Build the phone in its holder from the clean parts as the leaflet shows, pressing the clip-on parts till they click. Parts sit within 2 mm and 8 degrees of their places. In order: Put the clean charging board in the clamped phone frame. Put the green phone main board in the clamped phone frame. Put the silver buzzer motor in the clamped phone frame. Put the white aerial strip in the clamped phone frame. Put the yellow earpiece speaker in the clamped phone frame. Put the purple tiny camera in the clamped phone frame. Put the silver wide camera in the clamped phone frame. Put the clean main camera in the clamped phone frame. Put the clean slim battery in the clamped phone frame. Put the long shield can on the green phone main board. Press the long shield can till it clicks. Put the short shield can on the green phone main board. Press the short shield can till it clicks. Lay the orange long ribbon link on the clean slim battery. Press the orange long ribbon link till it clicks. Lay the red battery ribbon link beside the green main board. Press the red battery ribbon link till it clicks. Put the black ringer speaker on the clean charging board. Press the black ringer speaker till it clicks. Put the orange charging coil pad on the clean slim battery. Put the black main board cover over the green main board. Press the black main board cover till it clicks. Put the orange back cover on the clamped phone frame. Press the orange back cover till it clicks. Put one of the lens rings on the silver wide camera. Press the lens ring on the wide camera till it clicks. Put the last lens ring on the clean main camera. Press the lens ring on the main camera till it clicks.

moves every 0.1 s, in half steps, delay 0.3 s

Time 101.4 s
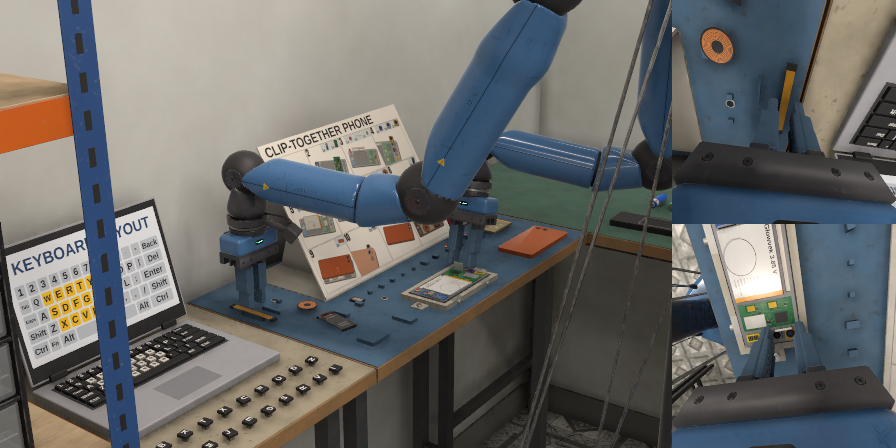C519 R559675676485597480422500563027e645624666 L464673634500600500437500423017e536614600

hold
hold
hold
hold
hold
R500500500500500500496
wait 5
R500498500
R500488500504500502500
R499476502507496505500
R500470504513486510500
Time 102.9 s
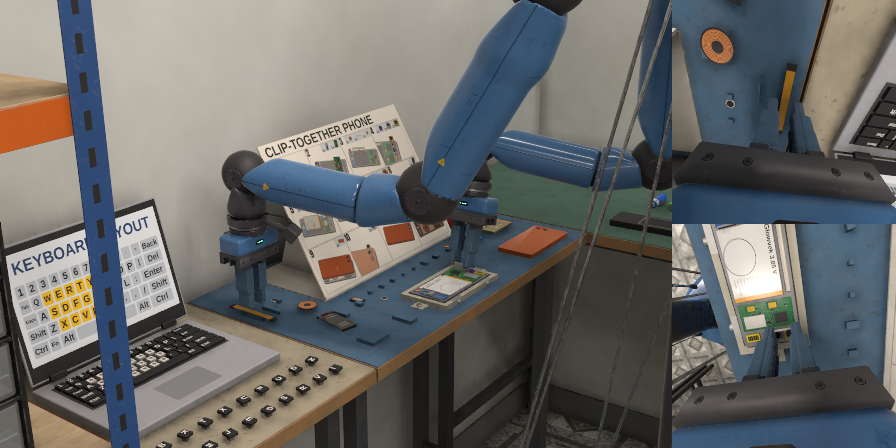C519 R559675676485597480422500563019e645624666 L464673634500600500437500423017e536614600

R502468510522474514500
R507474520532462517500
R510482528535454519500
R512490533542448519500
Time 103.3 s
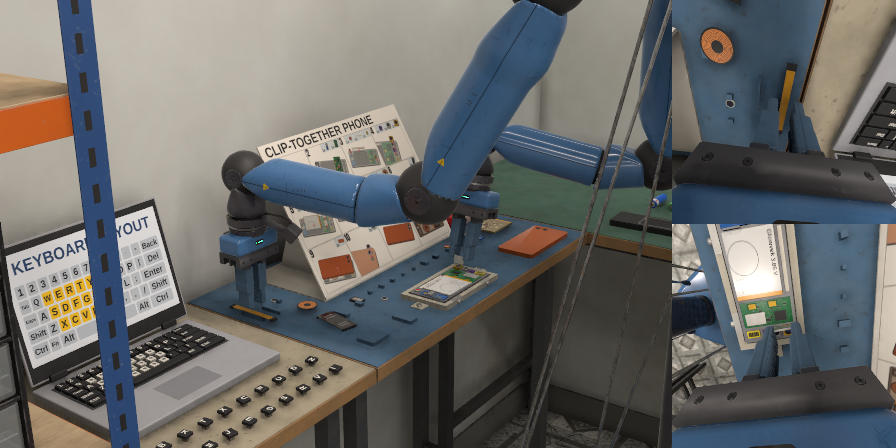C519 R559670676481597485419494559019e647624665 L464673634500600500437500423017e536614600

R510494532549444518500
R511498531553442513500
R509500530556442510500
R508504527558444507500
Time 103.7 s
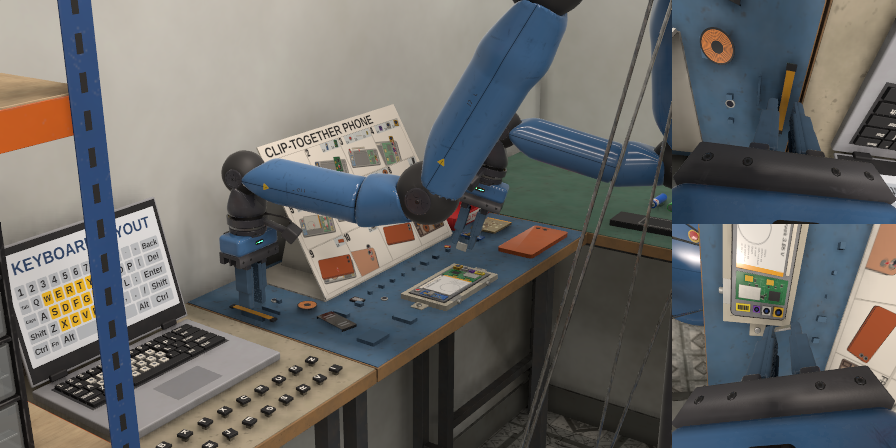C519 R561666683468595506407467517019e659623663 L464673634500600500437500423017e536614600

R509508525559446503500
R507514520558450500500
R505520515555456499500
R502522510547464496500
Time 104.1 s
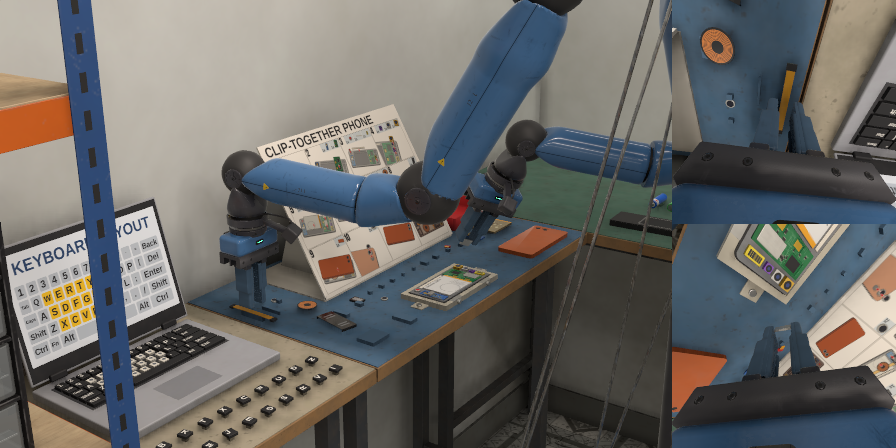C519 R563667689455585528414466462019e671620664 L464673634500600500437500423017e536614600

R500524506541472495500
R500522504530480495500
R499518502519488497500
R500514500
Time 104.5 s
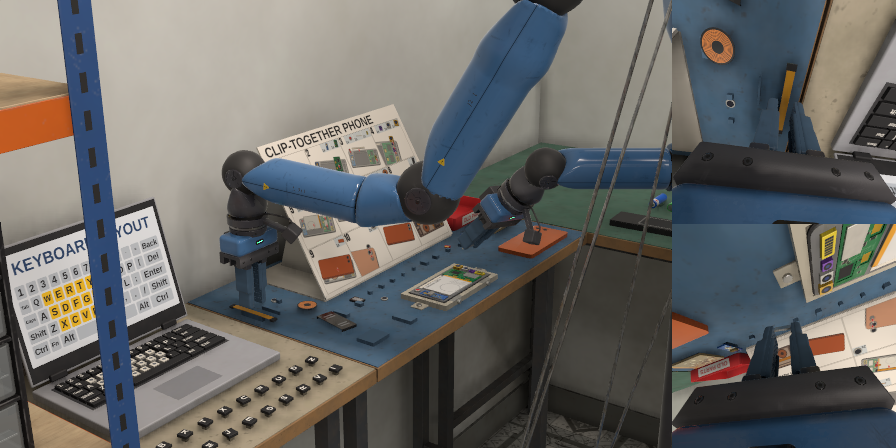C519 R564671692445572543431490428019e676618667 L464673634500600500437500423017e536614600

R500510500
R502508501500500500500
R502508501
R500508500
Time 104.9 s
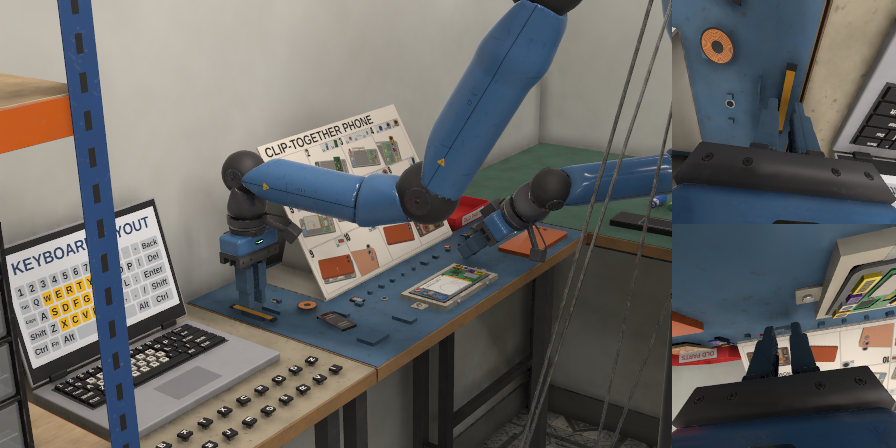C519 R564675692442567547437500422019e676618668 L464673634500600500437500423017e536614600

hold
hold
hold
hold
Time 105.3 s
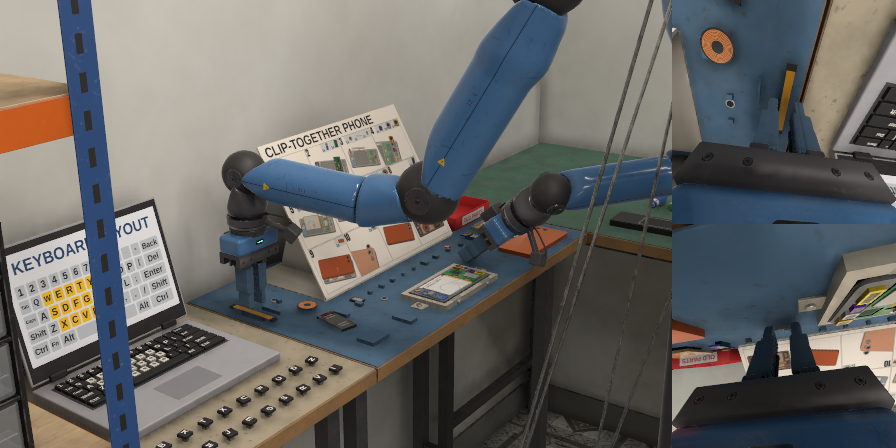C519 R564677693442567547437500422019e675618668 L464673634500600500437500423017e536614600

hold
R501500498
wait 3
R500500500500500500510
hold
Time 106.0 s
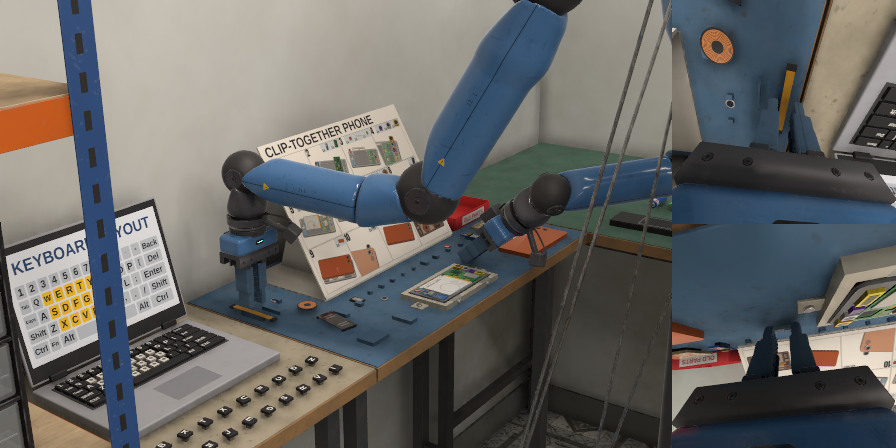C519 R564677692442567547437500422019e675618668 L464673634500600500437500423017e536614600

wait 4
R500498500
R502494501
R502488501497500497500
R503482499494500493500
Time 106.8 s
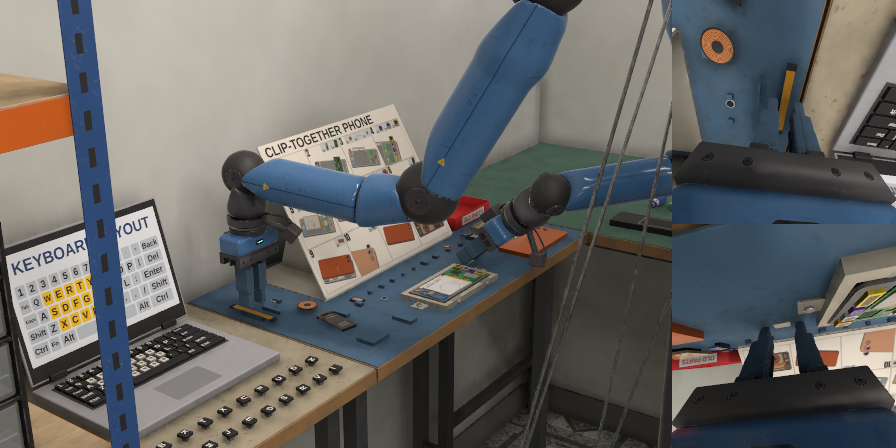C519 R564677692442567547437500422029e675618668 L464673634500600500437500423017e536614600

R503478497487502484497
R503474497480502475500
R498474499474500468500
R491478505470500464500
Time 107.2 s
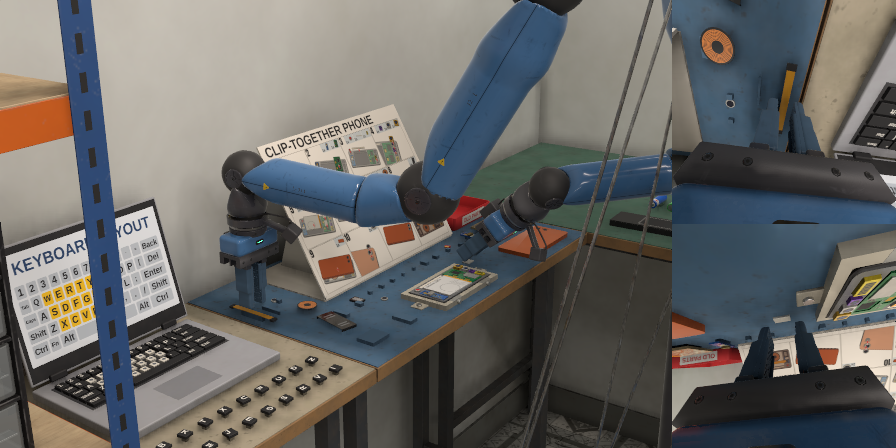C519 R564674692445571545437500422029e675619666 L464673634500600500437500423017e536614600

R487492510467500460500
R487514510466500458500
R493524506467500458500
R500524500471500464500
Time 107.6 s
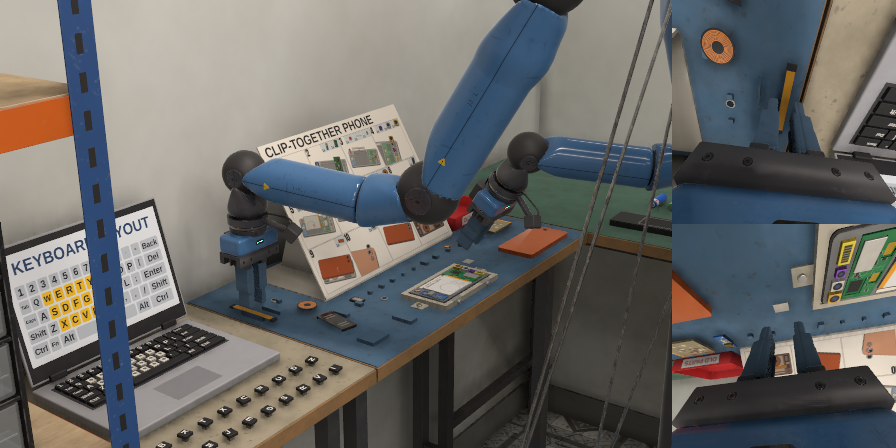C519 R564669692462587531437500423026e665622663 L464673634500600500437500423017e536614600

R506520496477500473500
R508514497484500481500
R505508498492500488500
R501502498
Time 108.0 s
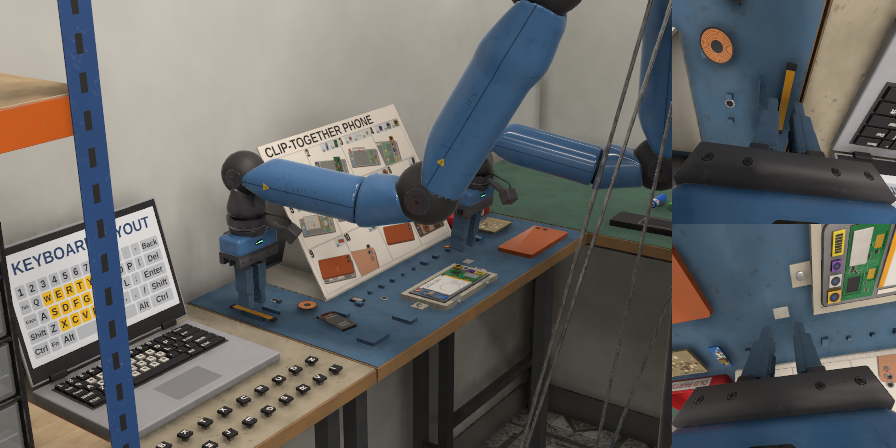C519 R562674694493600506437500422026e641625667 L464673634500600500437500423017e536614600

hold
hold
hold
R500504500
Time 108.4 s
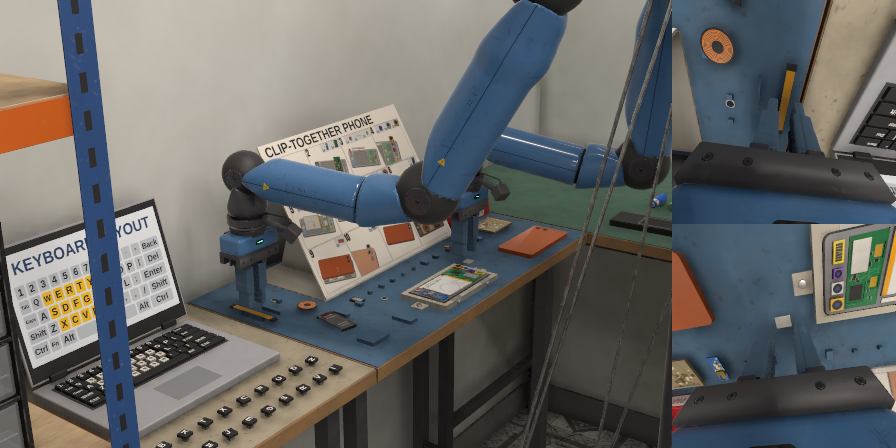C519 R563675693500600500437500422026e638624668 L464673634500600500437500423017e536614600

R499510502498502499500
R499514502
R500518500
R500516500
R500510500
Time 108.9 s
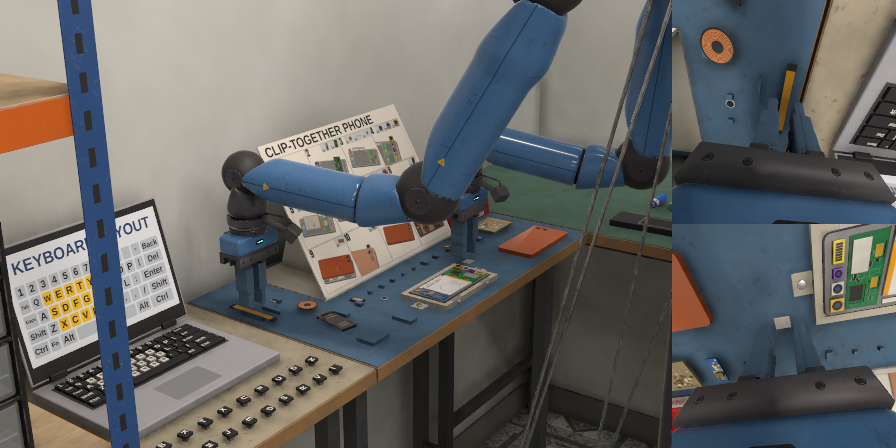C519 R563677693500600499437500423026e638624668 L464673634500600500437500423017e536614600

R500504500
hold
hold
R500500500500500500490
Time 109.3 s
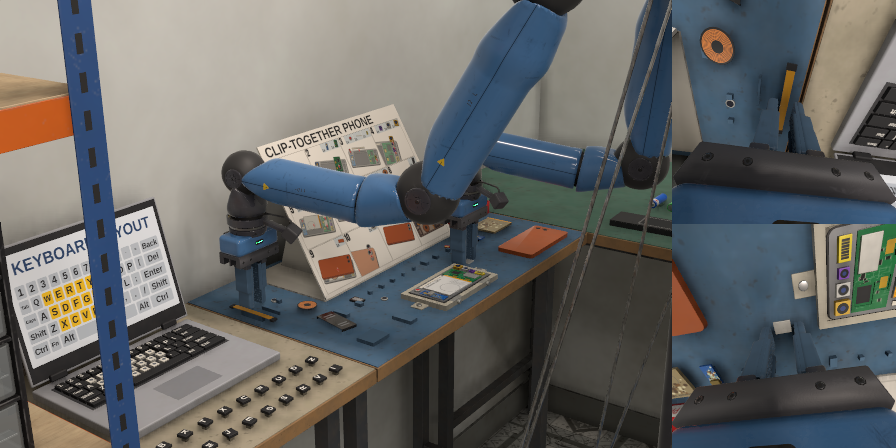C519 R563680693501600499437500423026e638624668 L464673634500600500437500423017e536614600

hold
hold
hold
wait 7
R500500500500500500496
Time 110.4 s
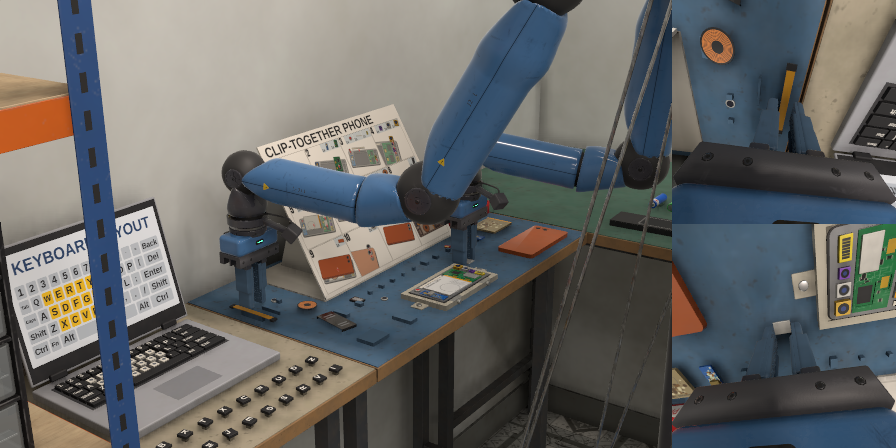C519 R563680693500600500437500423019e638624668 L464673634500600500437500423017e536614600

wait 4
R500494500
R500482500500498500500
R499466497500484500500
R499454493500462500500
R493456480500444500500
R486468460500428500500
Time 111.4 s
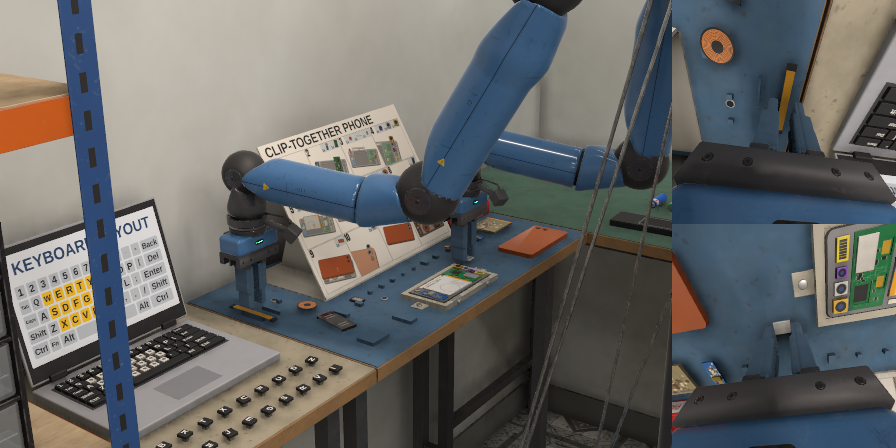C519 R563676693500600500441500420019e638624668 L464673634500600500437500423017e536614600

R483480447500416500500
R480492444500410500500
R480500444498410499500
R482504445498410499500
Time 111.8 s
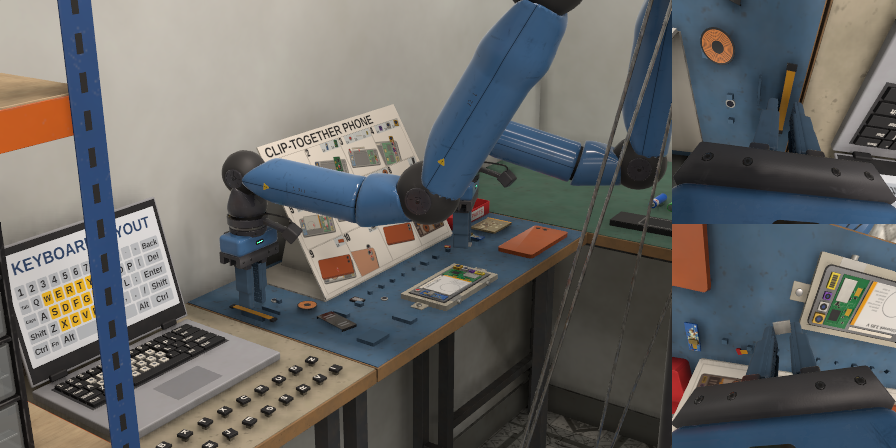C519 R560668686500600500489500401019e637624668 L464673634500600500437500423017e536614600

R484510450500416500500
R485518457500424500500
R490524472500442500500
R495524487499462502500
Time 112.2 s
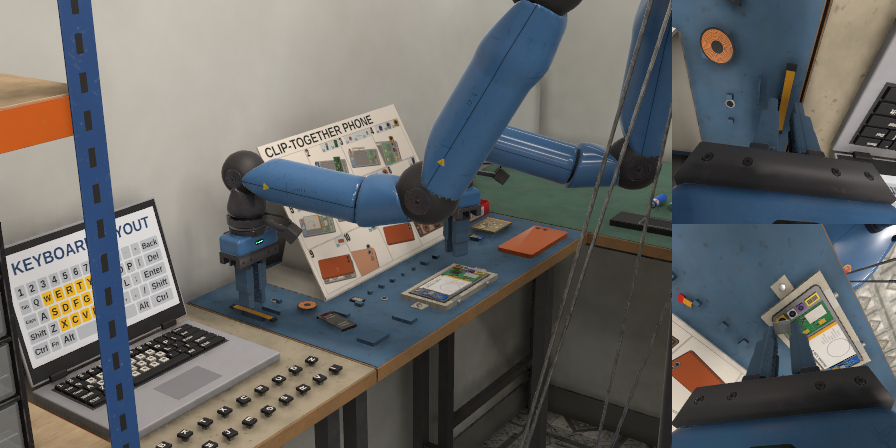C519 R556669674501600501554500416019e634624667 L464673634500600500437500423017e536614600

R499520497497480501500
R502512501
R500506500500500500500
R500504500
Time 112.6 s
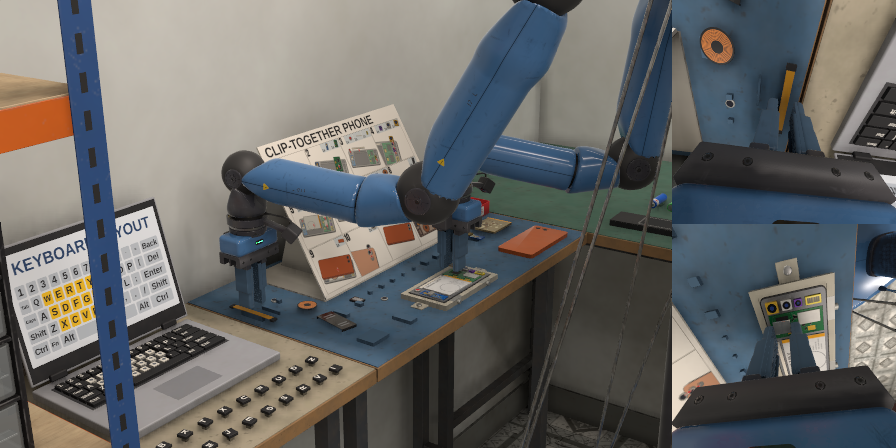C519 R554674670500600500578500437019e634624667 L464673634500600500437500423017e536614600

R500502500
hold
hold
hold
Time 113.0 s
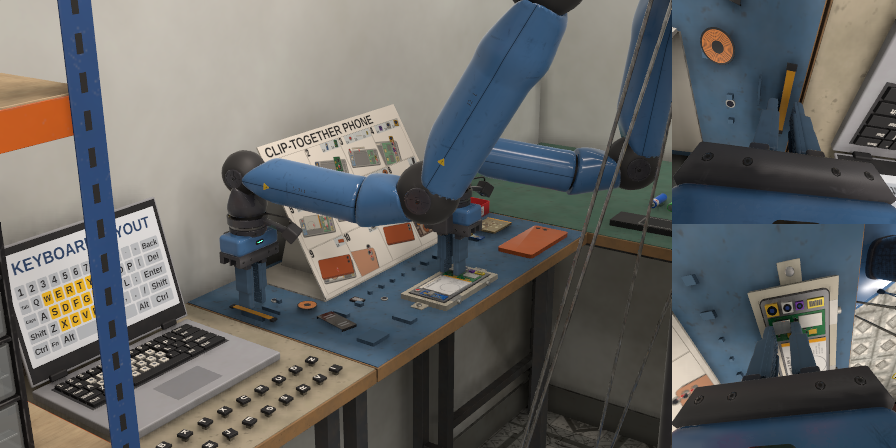C519 R554676670500600500578500437019e634624667 L464673634500600500437500423017e536614600

R500502500
hold
R499502502
R499502502
R500502500
R500502500
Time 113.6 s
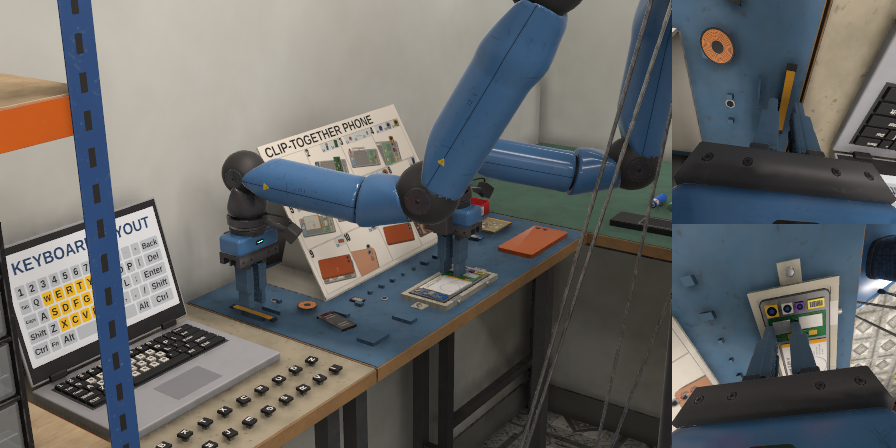C519 R554676670500600500578500437019e634624667 L464673634500600500437500423017e536614600

hold
hold
hold
R499498502
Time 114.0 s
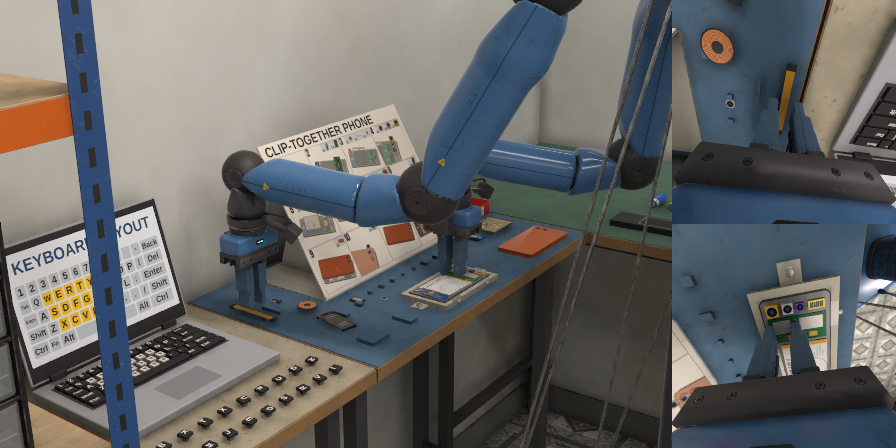C519 R554676670501600500578500437019e634624667 L464673634500600500437500423017e536614600

hold
hold
hold
R499502502
hold
